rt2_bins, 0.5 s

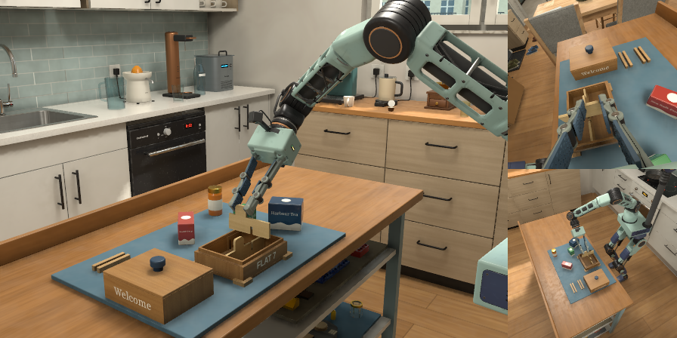R 558 242 132, -11 74 -66, 99 14 -1, 27. Base. Camera -183 973 497, 67 -69 -27, -72 -70 -1

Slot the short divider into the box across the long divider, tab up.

0 128 128 124 128 128 128 220 128 128 128
